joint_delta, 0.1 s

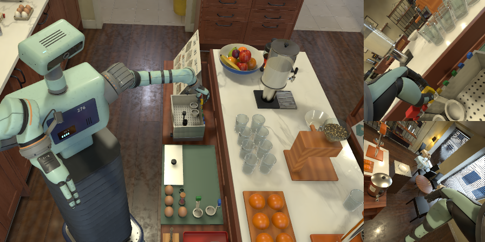R joints 130 70 -82 93 -113 110 -163, 431 -181 736, 0 0 -100, 100 0 0, 81, tips 13 -10 103, 18 89 104, 3 90 105. L joints -37 31 56 85 71 -63 5, 41 725 169, -1 0 -100, -65 -76 0, 8, tips 13 -28 104, 17 -49 105, 3 -48 105. Torso joints 439. Base. Camera 880 -260 1420, -47 47 -74, 66 75 5

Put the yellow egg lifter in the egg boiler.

L503499498497497504498492t501487496i500508497m500505498 B500500500
